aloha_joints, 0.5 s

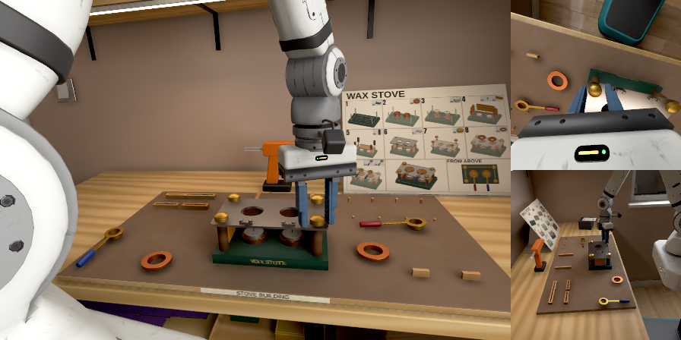R joints 20 23 127 -1 29 134, 443 -138 101, 0 0 -100, -46 89 0, 34. Torso joints 587. Base. Camera -13 -204 329, 90 33 -30, 32 -94 -6
[0.345, 0.409, 2.224, -0.010, 0.509, 2.330, 0.31, 0.587, 0.000, 0.000, 0.000]

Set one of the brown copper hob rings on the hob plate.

[0.325, 0.340, 2.227, -0.010, 0.575, 2.297, 0.62, 0.587, 0.000, 0.000, 0.000]
